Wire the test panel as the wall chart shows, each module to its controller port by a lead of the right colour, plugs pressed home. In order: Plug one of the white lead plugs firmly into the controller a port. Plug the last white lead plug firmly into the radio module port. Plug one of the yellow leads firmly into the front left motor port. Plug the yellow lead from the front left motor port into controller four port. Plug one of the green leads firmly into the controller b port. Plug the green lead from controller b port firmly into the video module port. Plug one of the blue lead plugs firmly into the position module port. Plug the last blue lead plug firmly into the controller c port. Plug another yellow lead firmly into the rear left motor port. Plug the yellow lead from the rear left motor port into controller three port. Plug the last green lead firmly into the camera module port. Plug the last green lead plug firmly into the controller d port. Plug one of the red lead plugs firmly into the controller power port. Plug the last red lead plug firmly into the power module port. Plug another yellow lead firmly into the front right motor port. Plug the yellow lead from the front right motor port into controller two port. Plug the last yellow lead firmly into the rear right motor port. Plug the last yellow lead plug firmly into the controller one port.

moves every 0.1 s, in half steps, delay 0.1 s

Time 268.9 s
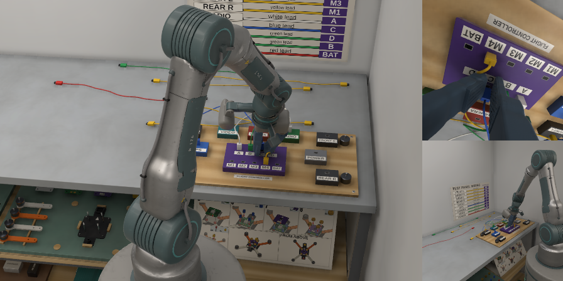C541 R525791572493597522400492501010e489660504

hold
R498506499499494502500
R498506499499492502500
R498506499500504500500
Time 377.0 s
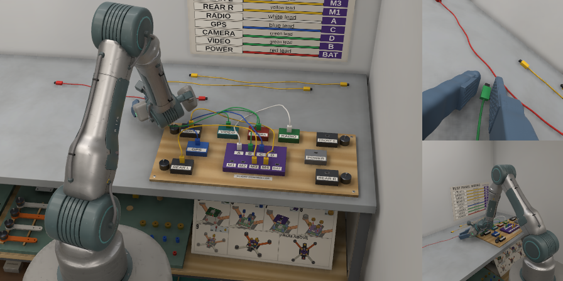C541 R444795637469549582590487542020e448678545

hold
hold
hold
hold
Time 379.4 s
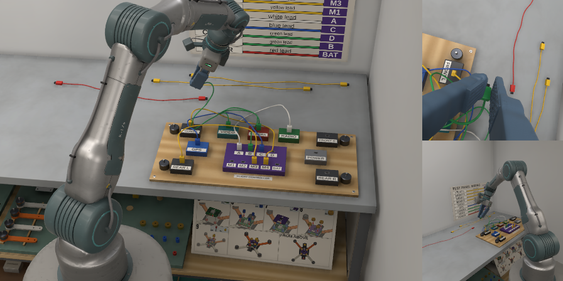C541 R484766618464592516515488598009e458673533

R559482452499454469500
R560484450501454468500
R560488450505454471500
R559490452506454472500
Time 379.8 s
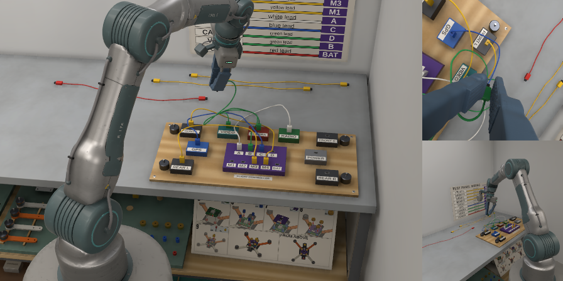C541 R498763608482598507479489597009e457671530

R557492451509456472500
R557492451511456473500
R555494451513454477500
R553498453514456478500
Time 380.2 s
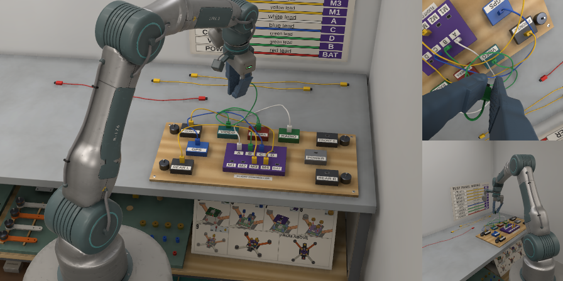C541 R511762598498599511446489583009e455666522

R552502454514456481500
R549504455515456484500
R545508457515458486500
R541510456514458488500
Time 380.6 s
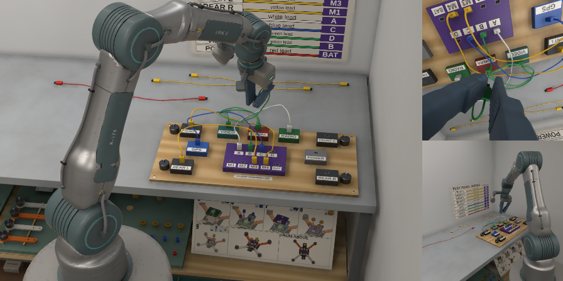C541 R522763588505597524420489560009e455663514

R538514456513458490500
R537522455509456494500
R533532453504454498500
R528544453501452498500
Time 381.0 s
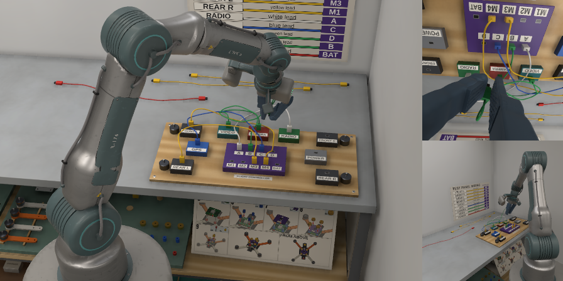C541 R530768579501594533405490530009e460663509

R520554457498454499500
R510560467498464499500
R498562479498476499500
R491552488
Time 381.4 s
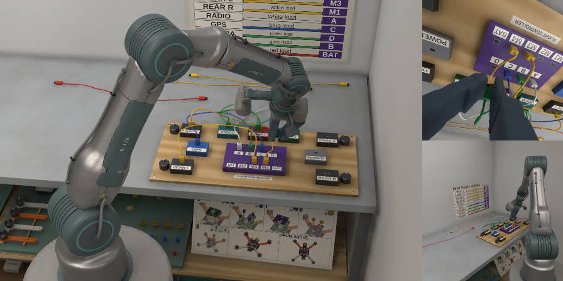C541 R534780571491594532400490501009e470668510

R491538496
R494518498
hold
hold
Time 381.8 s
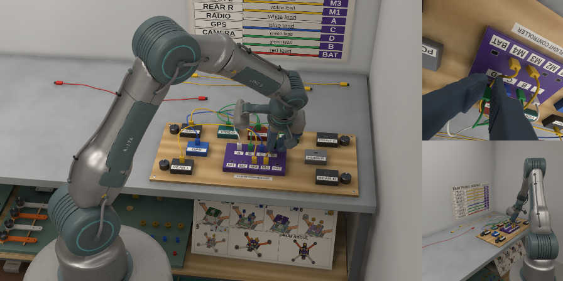C541 R533787571491595531400491498009e473670512

hold
R493498490492500501500
R489498482483500502500
R491502486488500503500
R496508495
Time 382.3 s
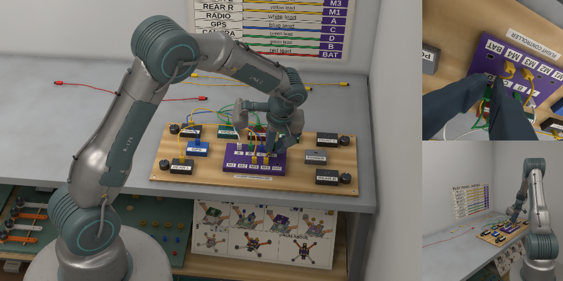C541 R532787569490596524401490499009e472670512

R497510498
R498504499
R500500503
R506498509
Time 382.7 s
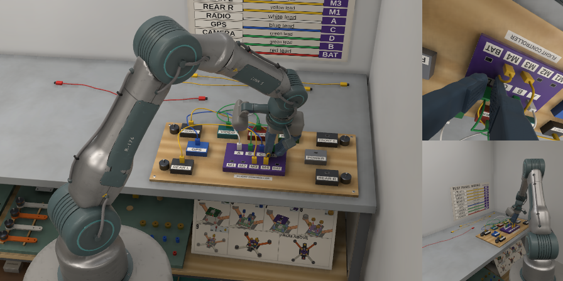C541 R532789569489597524401489499009e473671513

R507498510
R507498510
R506498509
R504498511
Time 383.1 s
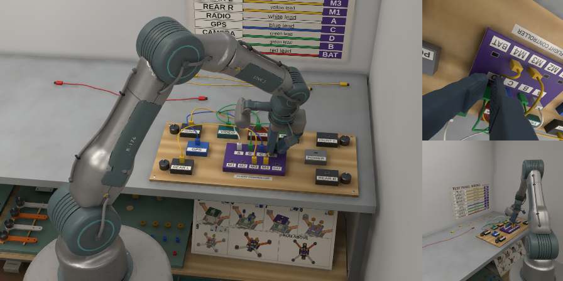C541 R533790571489597523401489499009e475672515

R505496514
R502496517
R500496510
hold
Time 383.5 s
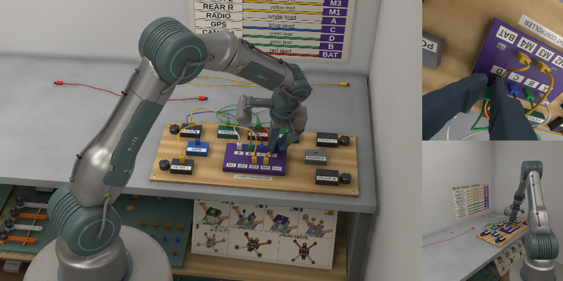C541 R534790574489597523401489499009e475673516

R496494492
R492492484
R490488480
R493486480
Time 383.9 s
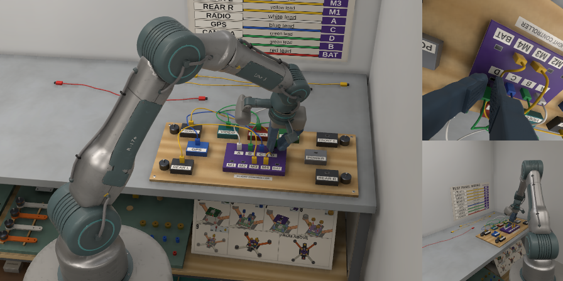C541 R533789573489597524401489499009e475672516

R497488488
hold
hold
hold
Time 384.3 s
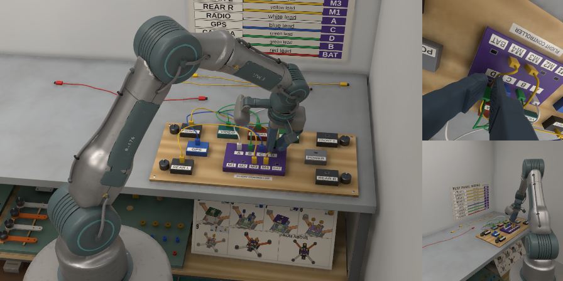C541 R533787571489597524401489499009e473671514

hold
R494498488
R490500480498500499500
R490504483
R496508492
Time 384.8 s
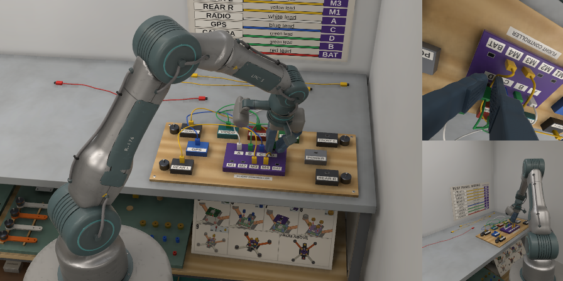C541 R532788569489597523401489499009e473670513

R500508497
R500504500
R502500504
R504498508
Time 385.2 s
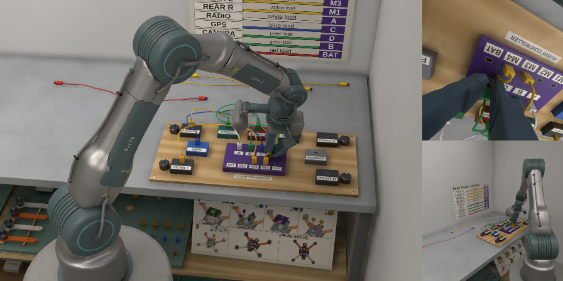C541 R532789568489597523401489499009e473671513

R507498510
R509498512
R509498512
R507498510
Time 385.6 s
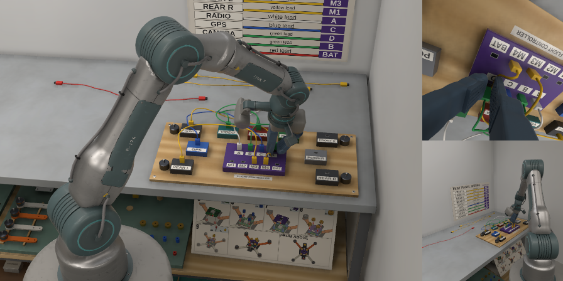C541 R533790571489597523401489499009e474672515

R505496514
R502496517
hold
hold
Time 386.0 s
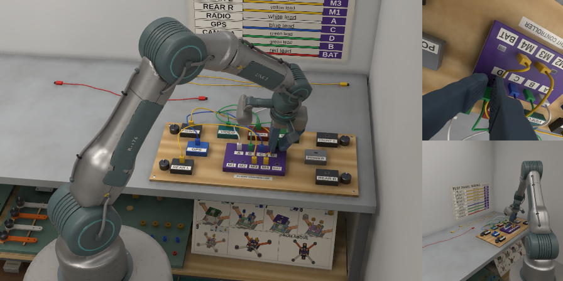C541 R535790574489597523401489499009e476673517

R494494491
R488492483
R488488479
R493486480
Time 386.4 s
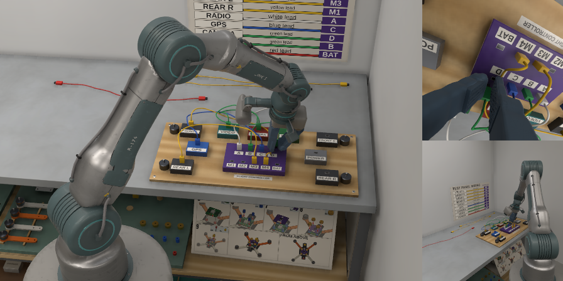C541 R534789573489597523401489499009e475672516

R497488488
hold
hold
R491498488502500501500
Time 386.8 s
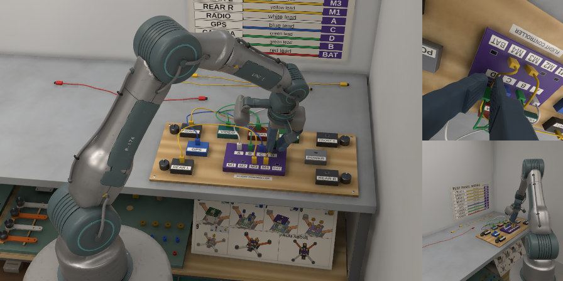C541 R533787571489597523401489499009e473671514

R487498480
R492500484
R498506493
R498510499
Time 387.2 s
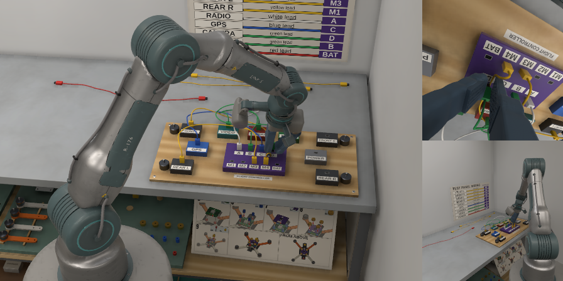C541 R531788568489597524401489499009e472670513

R498506499
R502500504
R507498508
R509498512
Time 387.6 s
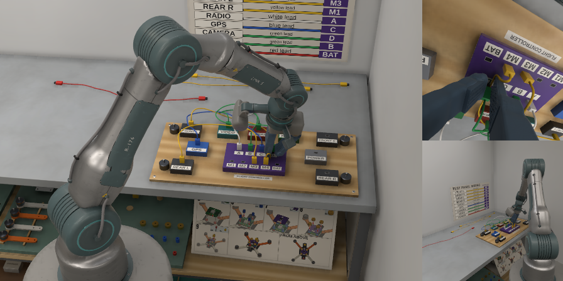C541 R532789569489597523401489499009e473671513

R510498513
R510498513
R509496512
R508496513
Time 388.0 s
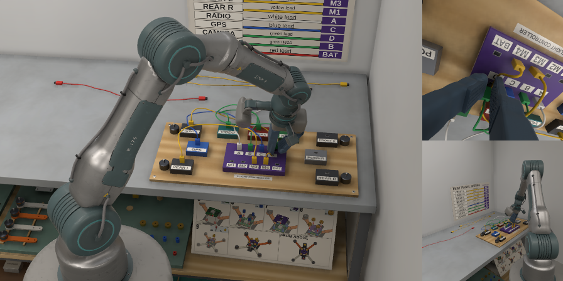C541 R534790572488597523401488499009e475673515

R504498515
R500498510
hold
R492496491
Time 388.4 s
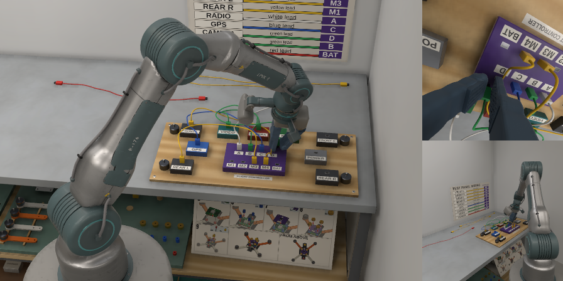C541 R535790575489597523401488499009e476674517

R486496482
R483496480
R483496480
R490496487
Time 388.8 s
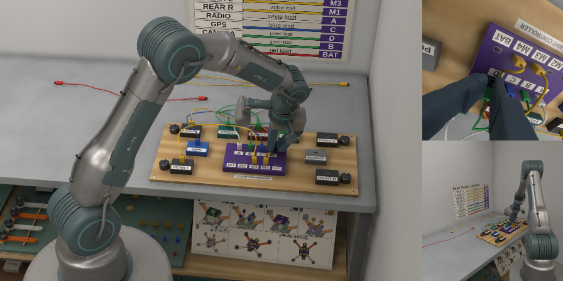C541 R533789572489597524401489499009e474672515

hold
hold
R500498497502500501500
R502498497504500501500
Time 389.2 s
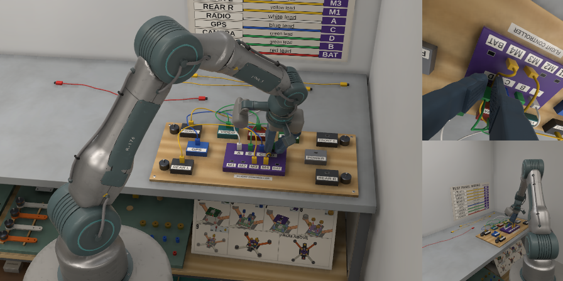C541 R532789571489597523401489499009e474671514

R502500497
R498502499503500500500
R496504499
R497504498
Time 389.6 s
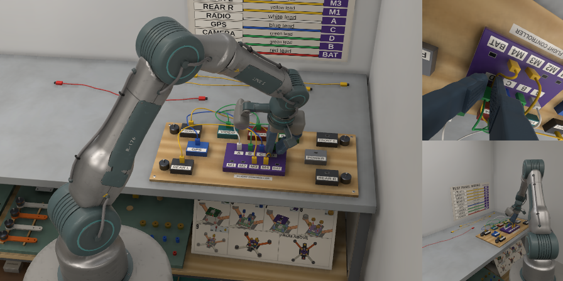C541 R532790571488596525401488499009e474672514

R497504498
R497504498
hold
R500502497497500500500
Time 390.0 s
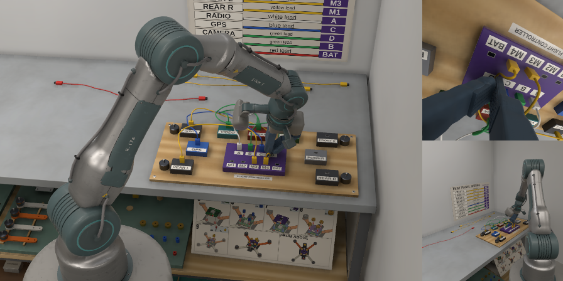C541 R532790571488596526401488499000e474672514

hold
hold
hold
R498498499
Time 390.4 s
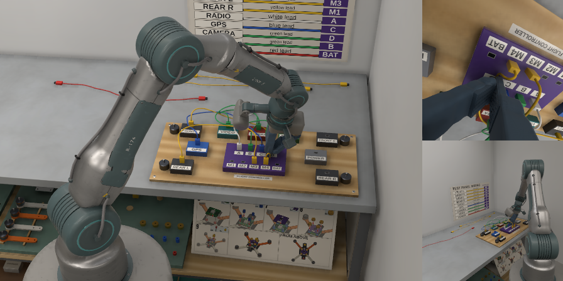C541 R532791571488596525401488499000e475672514

hold
hold
R500498497
hold
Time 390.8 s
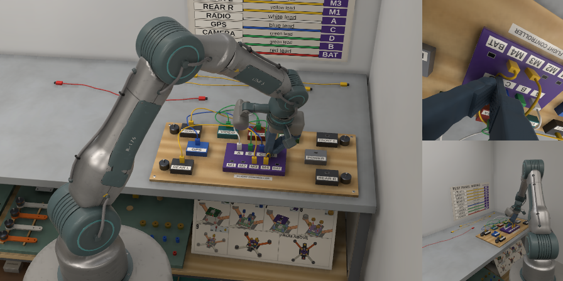C541 R532790571488596525401488499000e474672514

hold
R497496498500500500515
R496494499
hold
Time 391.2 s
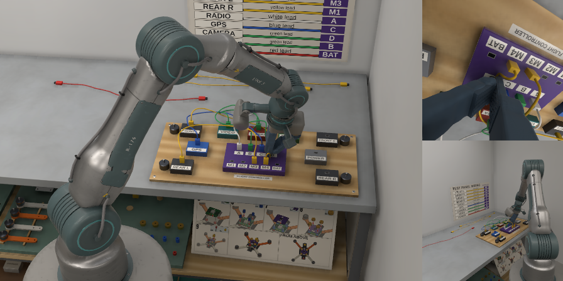C541 R532790571488596525401488499000e474672514

hold
hold
hold
hold
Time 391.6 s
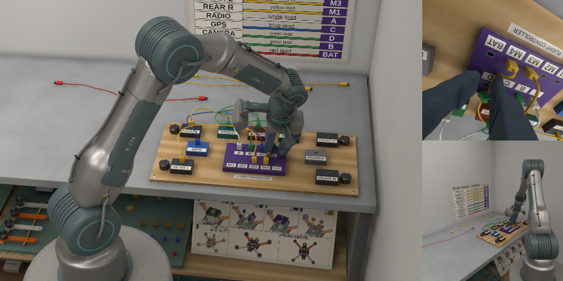C541 R531790571488596524401488499021e474672514

hold
hold
hold
hold
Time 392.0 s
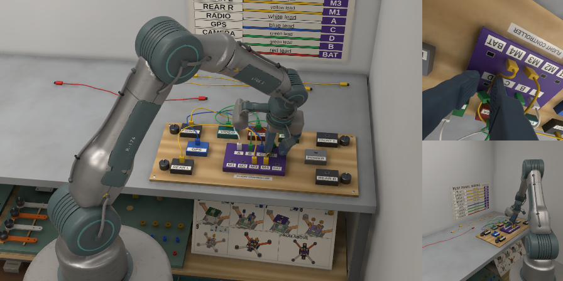C541 R531790571488596524401488499021e474672514

hold
hold
R498478496
R498456496
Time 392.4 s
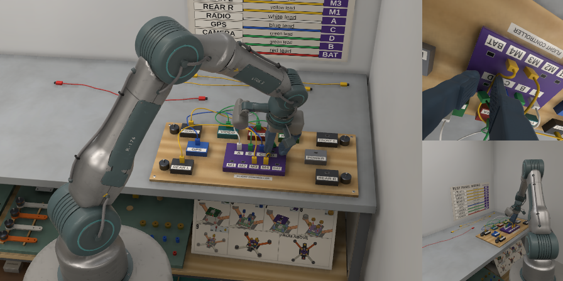C541 R532790571488596524401488499021e474672514

R500434497
R498428499
R498434499
R498446499
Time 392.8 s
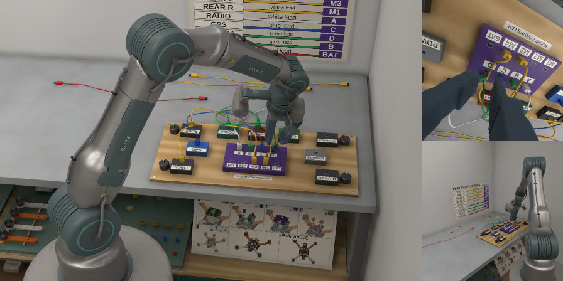C541 R531778571488596525401488499021e469668511

R500468497
hold
hold
hold
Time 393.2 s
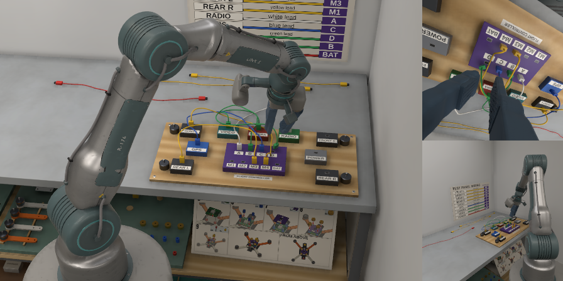C541 R532771571488596524401488499021e467666510

hold
hold
hold
hold
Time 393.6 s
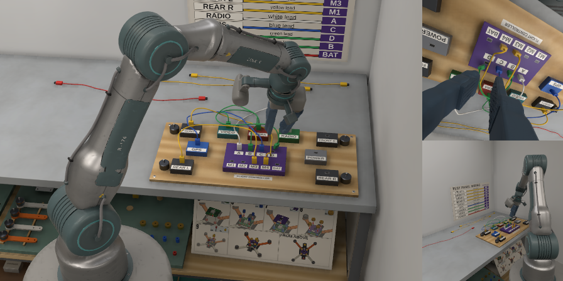C541 R532771571488596524401488499021e467666510

hold
hold
hold
R500498497501496498508
